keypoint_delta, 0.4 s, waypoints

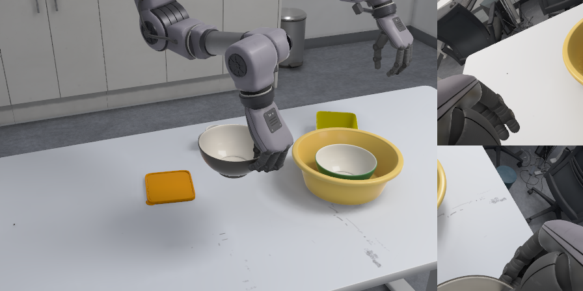R 86 600 987, -27 90 33, 71 42 -57, 1, tips 14 39 124, 21 54 125, 5 57 125, -11 50 122, -29 51 110. L 447 591 1443, -13 98 12, -69 -17 70, 26, tips 15 -27 124, 22 -67 125, 5 -68 125, -13 -67 122, -32 -68 110. Base. Camera 801, 0 50 87, 100 0 0

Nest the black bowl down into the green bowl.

R499499499503502499497499504t506531484i499484493m500488495r500501500l500501500 L499500499501501501501501501t500500500i500500500m500500500r500500500l500500500 B485547642
